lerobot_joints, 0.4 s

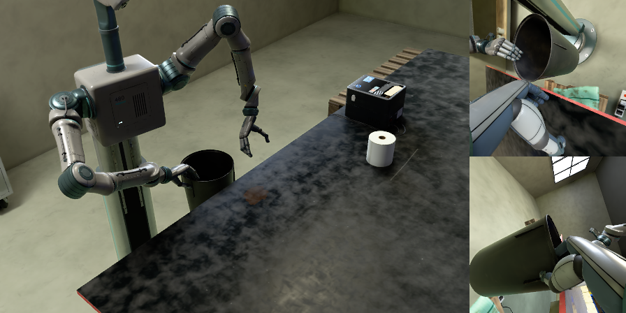R joints 70 21 52 119 -31 19 -135, 201 157 780, 26 49 -84, -53 80 30, 0, tips 16 41 121, 21 60 122, 4 52 121, -12 54 119, -28 64 107. L joints 150 29 -58 131 -121 47 -77, 264 449 867, 54 31 -78, 14 88 45, 77, tips 15 -2 122, 21 -94 122, 4 -94 123, -13 -94 119, -28 -93 103. Torso joints 839. Camera 1650 -589 1990, -69 46 -56, 58 81 -5
{"right_j1.pos": 70.0, "right_j2.pos": 21.1, "right_j3.pos": 51.9, "right_j4.pos": 119.5, "right_j5.pos": -31.0, "right_j6.pos": 18.7, "right_j7.pos": -134.6, "right_grip.pos": 0, "right_thumb_x.pos": 15.7, "right_thumb_y.pos": 41.3, "right_thumb_z.pos": 121.5, "right_index_x.pos": 21.2, "right_index_y.pos": 59.6, "right_index_z.pos": 121.9, "right_middle_x.pos": 4.2, "right_middle_y.pos": 51.5, "right_middle_z.pos": 121.5, "right_ring_x.pos": -12.4, "right_ring_y.pos": 54.2, "right_ring_z.pos": 118.9, "right_little_x.pos": -27.8, "right_little_y.pos": 63.6, "right_little_z.pos": 107.2, "left_j1.pos": 149.5, "left_j2.pos": 28.7, "left_j3.pos": -57.7, "left_j4.pos": 131.1, "left_j5.pos": -120.7, "left_j6.pos": 47.2, "left_j7.pos": -77.1, "left_grip.pos": 83, "left_thumb_x.pos": 14.9, "left_thumb_y.pos": -1.8, "left_thumb_z.pos": 121.8, "left_index_x.pos": 21.0, "left_index_y.pos": -93.7, "left_index_z.pos": 121.6, "left_middle_x.pos": 4.2, "left_middle_y.pos": -93.8, "left_middle_z.pos": 122.5, "left_ring_x.pos": -12.7, "left_ring_y.pos": -94.3, "left_ring_z.pos": 119.4, "left_little_x.pos": -27.9, "left_little_y.pos": -93.4, "left_little_z.pos": 102.6, "t1.pos": 838.7}

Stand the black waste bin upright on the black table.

{"right_j1.pos": 90.2, "right_j2.pos": 20.6, "right_j3.pos": 53.7, "right_j4.pos": 130.1, "right_j5.pos": -19.5, "right_j6.pos": 13.5, "right_j7.pos": -128.1, "right_grip.pos": 0, "right_thumb_x.pos": 17.6, "right_thumb_y.pos": 71.3, "right_thumb_z.pos": 103.4, "right_index_x.pos": 21.0, "right_index_y.pos": 54.2, "right_index_z.pos": 120.5, "right_middle_x.pos": 5.0, "right_middle_y.pos": 36.7, "right_middle_z.pos": 111.7, "right_ring_x.pos": -11.3, "right_ring_y.pos": 45.5, "right_ring_z.pos": 115.0, "right_little_x.pos": -27.8, "right_little_y.pos": 63.6, "right_little_z.pos": 107.2, "left_j1.pos": 148.2, "left_j2.pos": 25.8, "left_j3.pos": -60.2, "left_j4.pos": 124.0, "left_j5.pos": -117.7, "left_j6.pos": 41.4, "left_j7.pos": -79.2, "left_grip.pos": 83, "left_thumb_x.pos": 14.9, "left_thumb_y.pos": -1.7, "left_thumb_z.pos": 121.8, "left_index_x.pos": 21.0, "left_index_y.pos": -94.0, "left_index_z.pos": 121.8, "left_middle_x.pos": 4.2, "left_middle_y.pos": -93.6, "left_middle_z.pos": 122.6, "left_ring_x.pos": -12.8, "left_ring_y.pos": -93.9, "left_ring_z.pos": 119.0, "left_little_x.pos": -27.9, "left_little_y.pos": -93.7, "left_little_z.pos": 102.8, "t1.pos": 838.9}
